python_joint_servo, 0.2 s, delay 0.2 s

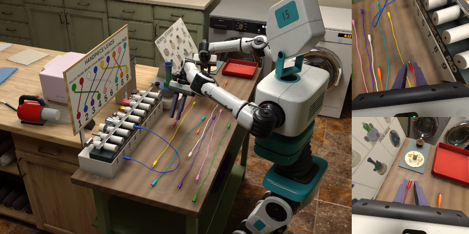R joints 100 18 -125 43 -96 74 -89, 699 -377 49, 26 -51 -82, -89 -46 0, 24. L joints 99 -6 -116 45 -82 102 -37, 555 115 49, -6 49 -87, 99 11 0, 24. Torso joints 360. Base. Camera -439 1414 1119, 51 -67 -55, -80 -60 0
right.servo_j([1.739, 0.314, -2.180, 0.750, -1.674, 1.288, -1.555])
right.gripper.move(0.024)
left.servo_j([1.736, -0.111, -2.025, 0.788, -1.425, 1.786, -0.647])
left.gripper.move(0.024)
torso.move(0.360)
base.move(0.000, 0.000, 0.000)

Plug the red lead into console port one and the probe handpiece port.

right.servo_j([1.674, 0.293, -2.183, 0.697, -1.684, 1.247, -1.546])
left.servo_j([1.686, -0.107, -2.043, 0.790, -1.447, 1.742, -0.631])
